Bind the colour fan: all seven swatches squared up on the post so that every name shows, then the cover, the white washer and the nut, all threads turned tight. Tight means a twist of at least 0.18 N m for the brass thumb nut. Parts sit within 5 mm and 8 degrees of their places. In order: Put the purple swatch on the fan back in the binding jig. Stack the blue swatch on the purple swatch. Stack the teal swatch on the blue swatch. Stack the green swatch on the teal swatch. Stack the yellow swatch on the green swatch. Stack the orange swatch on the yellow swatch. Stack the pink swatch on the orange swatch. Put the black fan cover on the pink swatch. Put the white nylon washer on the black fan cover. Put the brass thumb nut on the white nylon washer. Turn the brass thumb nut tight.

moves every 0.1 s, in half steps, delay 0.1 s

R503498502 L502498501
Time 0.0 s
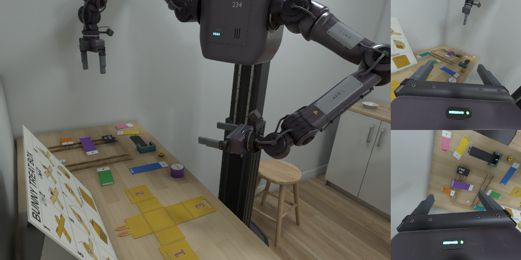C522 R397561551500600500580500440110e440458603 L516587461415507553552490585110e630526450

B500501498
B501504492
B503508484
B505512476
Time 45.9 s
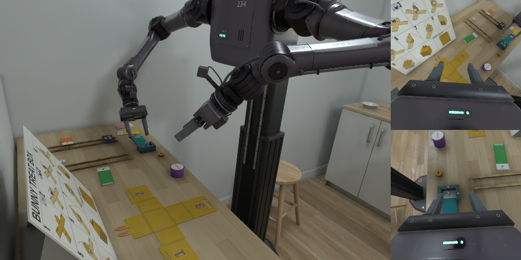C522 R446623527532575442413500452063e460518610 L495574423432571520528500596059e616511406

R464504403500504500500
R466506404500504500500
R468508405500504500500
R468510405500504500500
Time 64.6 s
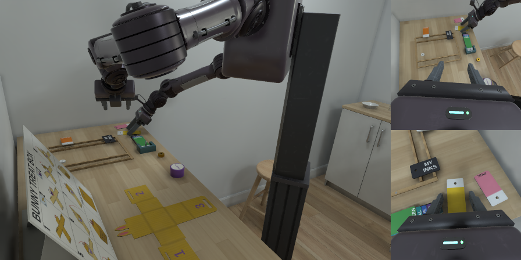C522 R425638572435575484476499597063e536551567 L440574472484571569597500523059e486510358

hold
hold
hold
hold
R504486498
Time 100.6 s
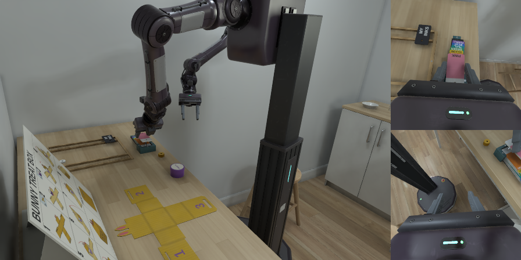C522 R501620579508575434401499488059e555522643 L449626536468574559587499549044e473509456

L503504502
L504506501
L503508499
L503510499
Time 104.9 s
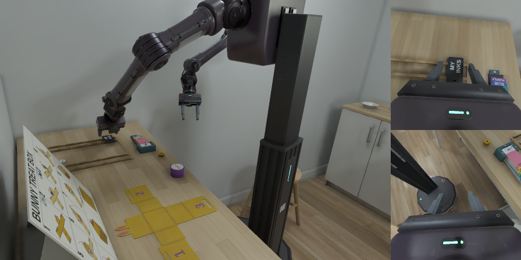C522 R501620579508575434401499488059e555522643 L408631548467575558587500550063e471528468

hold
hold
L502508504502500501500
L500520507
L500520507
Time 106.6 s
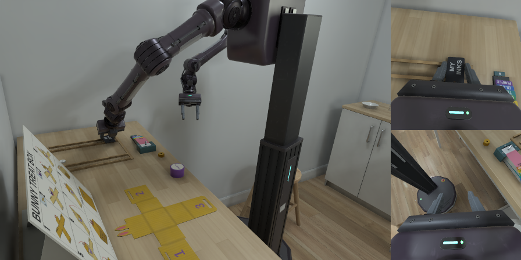C522 R501620579508575434401499488059e555522643 L407636550466574558586501551044e471532471

L506486499
L509466497
L526454491
L553452483
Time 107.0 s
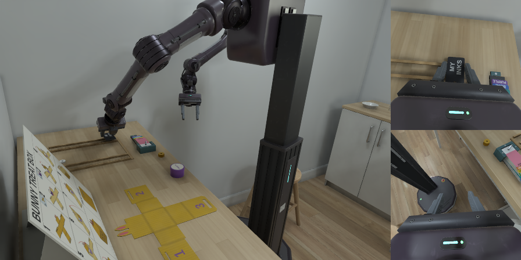C522 R501620579508575434401500488059e555522643 L408631549465574558586501551044e471529469

L576462477
L588478473
L592492471
L594500472
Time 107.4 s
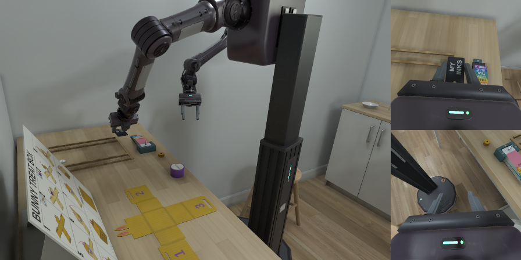C522 R501620579508575434401499488059e555522643 L424625544466574558586501551044e472517460

L590502474
L587502475
L573500477
L556500482
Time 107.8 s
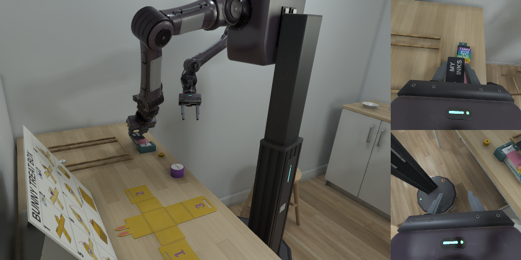C522 R501620579508575434401499488059e555522643 L443625538466574558586501551044e473510457

L536500490501502498500
L515500496
L506498499
hold
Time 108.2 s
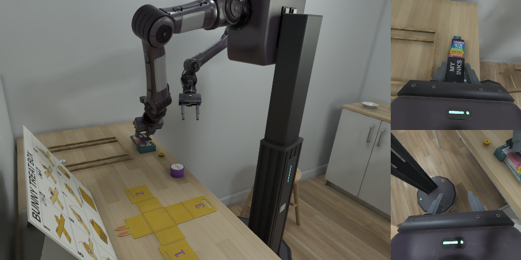C522 R501620579508575434401499488059e555522642 L449625536467574558587500550044e473509456

hold
hold
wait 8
L501502506501500503500
L500506510501502503500
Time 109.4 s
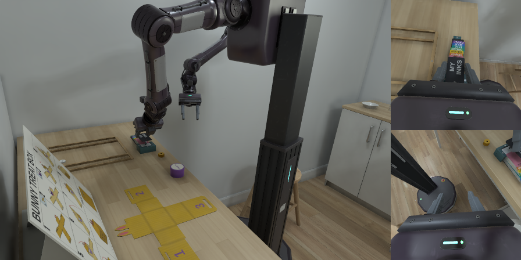C522 R501620579508575434401499488059e555522643 L449625536467574558587500550044e473509456

L500506507
L502506501
L503506499
L503506499
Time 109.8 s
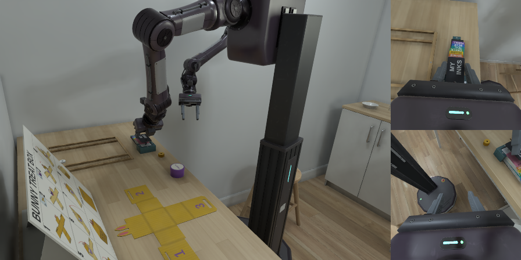C522 R501620579508575434401499488059e555522643 L449627537466574559587501549044e474511456

L503510499
L503514499
L503514499
L502512501
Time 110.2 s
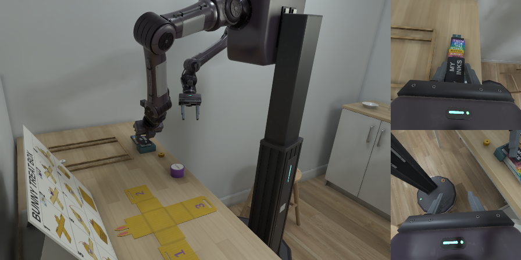C522 R501620579508575434401499488059e555522643 L449630537466574559587501549044e474514456

L502508501
hold
hold
L503484499
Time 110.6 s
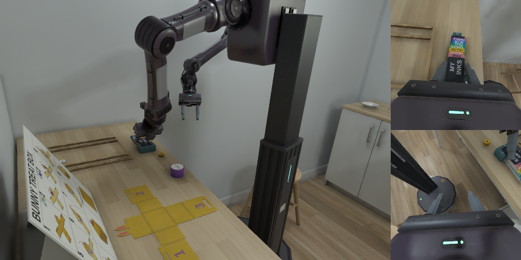C522 R501620579508575434401499488059e555522643 L449632537466574559587501549044e475516456

L504470498
L505468493
L506474492498498499500
L506484495
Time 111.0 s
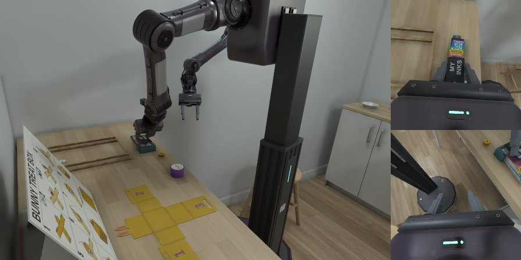C522 R501620579508575434401499488059e555522642 L449627537466574559587501549044e474511456

hold
hold
hold
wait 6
L499502504502500501500
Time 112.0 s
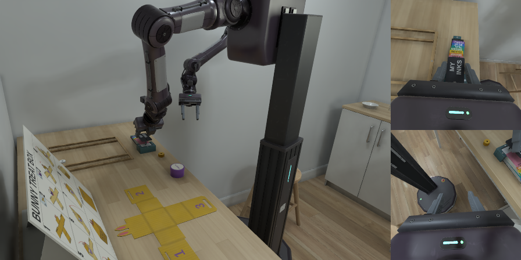C522 R501620579508575434401499488059e555522643 L449625536466574558587500550044e473509456

L500504507503502502500
L501504506
L502504501
L502506501499500502500
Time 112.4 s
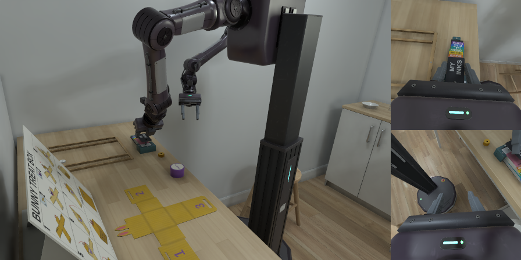C522 R501620579508575434401499488059e555522643 L449626537466573559587500549044e474511456

L503508499
L503510499
L503514499
L503516499
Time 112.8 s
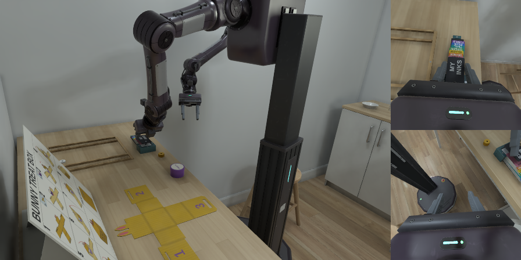C522 R501620579508575434401499488059e555522643 L449628537466573559587501549044e474513456

L503512499
L503506499
hold
hold
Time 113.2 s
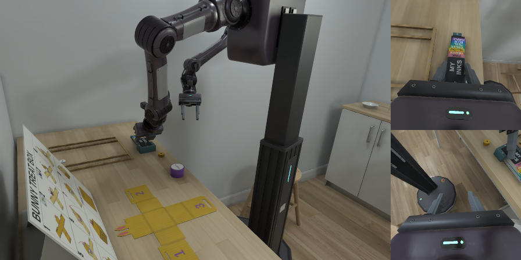C522 R501620579508575434401499488059e555522643 L449631537466573559587501549044e475516456

hold
L502498501500500500510
hold
hold
hold
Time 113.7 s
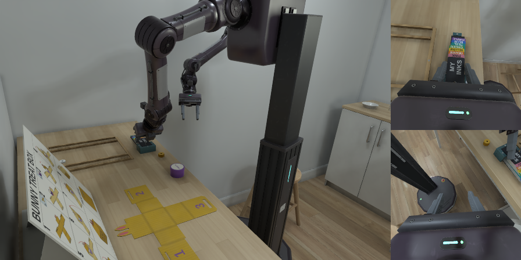C522 R501620579508575434401499488059e555522643 L449632537466573559587501549044e475516456

hold
hold
L499486497500498500500
L495464494500496500500
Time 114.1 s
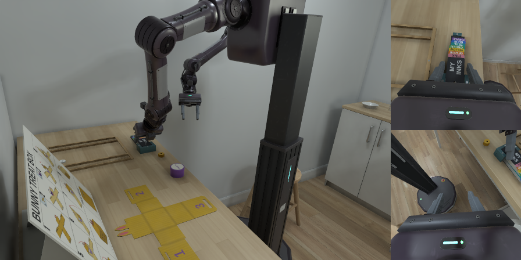C522 R501620579508575434401499488059e555522642 L449631537466573559587501549054e475516456

L475452483500488500500
L451456469500476500500
L433470459502468501500
L427486455502464501500
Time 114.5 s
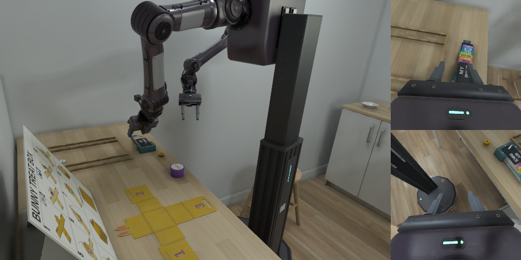C522 R501620579508575434401499488059e555522642 L441622532459573554580501560054e473507456

L425498454500464500500
L427504455500464500500
L428504453501464503500
L428504453501464503500
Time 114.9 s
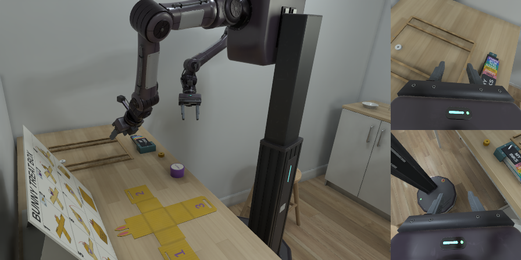C522 R501620579508575434401499488059e555522642 L424623522445573541560500580054e472505456

L426504452500464500500
L429504452500464500500
L429504452499464502500
L429504452499464502500
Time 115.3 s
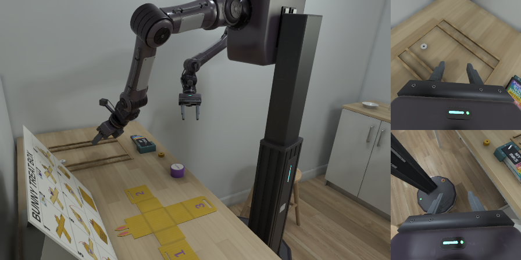C522 R501620579508575434401499488059e555522643 L407624511436572525536500593054e472509457

L431504453500464500500
L431504453502464501500
L432508451499464502500
L435516453499466502500
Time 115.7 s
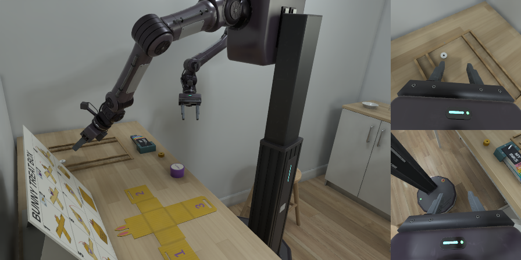C522 R501620579508575434401499488059e555522643 L390626501431572506509500600054e473515459

L447522464500472500500
L468530476500480500500
L485524487499490502500
hold
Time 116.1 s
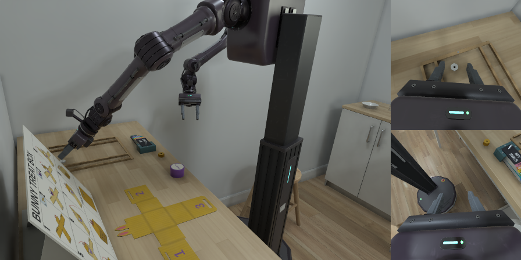C522 R501620579508575434401499488059e555522643 L380632494431572493490500600054e473527464

L503498499
L506498499500500500500
L503498499
hold
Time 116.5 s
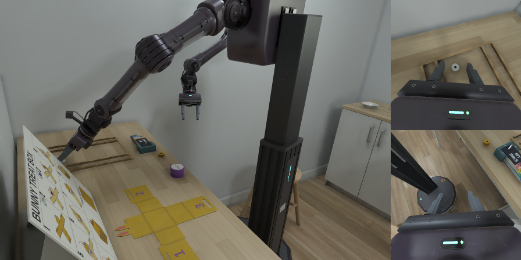C522 R501620579508575434401499488059e555522643 L379633493431572493490500599054e473529465

hold
hold
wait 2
L501510498500500500484
L497522498
